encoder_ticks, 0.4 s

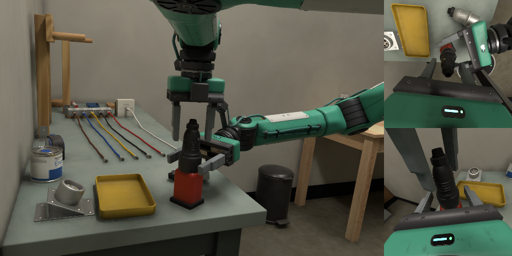R joints 51 25 -73 84 -47 25 -81, 625 90 95, 17 97 -18, 98 -18 -1, 80. L joints 91 25 -98 89 91 -83 19, 624 81 156, 0 0 -100, -71 -70 0, 59. Torso joints 648. Camera 292 642 320, 50 -84 -22, -85 -52 7
2629,2336,1214,3005,1516,2331,1128,80,3086,2333,935,3063,3085,1106,2261,59,648

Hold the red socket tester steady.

2631,2332,1211,3002,1515,2329,1131,39,3071,2332,930,3061,3071,1119,2262,59,648
